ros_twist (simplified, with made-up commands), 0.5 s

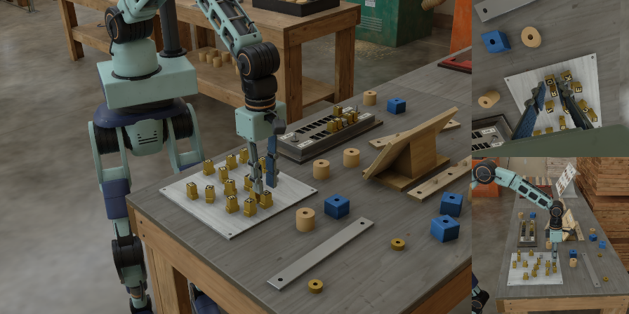R 624 177 67, 0 0 -100, 36 -93 0, 27. Base. Camera 1637 -174 704, -85 24 -47, 31 95 -7

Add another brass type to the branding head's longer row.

twist: {linear: {x: 0.001, y: 0.000, z: -0.044}, angular: {x: 0.00, y: 0.00, z: 0.00}}
gripper: {position: 0.027}
cmd_vel: {linear: {x: 0.000, y: 0.000}, angular: {z: 0.000}}
